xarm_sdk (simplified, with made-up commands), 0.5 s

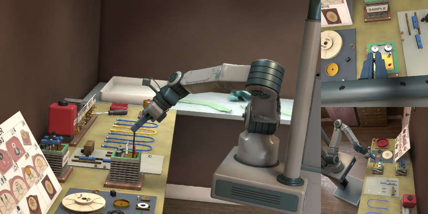R 463 200 1032, 62 18 -76, 28 -96 0, 3. Base. Camera -163 1778 1533, 31 -92 -24, -94 -34 8
arm.set_servo_cartesian([462.7, 200.3, 1032.4, 179.7, -40.4, 16.3])
arm.set_gripper_position(26)
base.move(0.0, 0.0, 0.0)

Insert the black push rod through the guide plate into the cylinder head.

arm.set_servo_cartesian([462.6, 199.8, 971.9, 179.6, -40.4, 16.3])
arm.set_gripper_position(3)
base.move(-0.2, 0.0, 0.0)
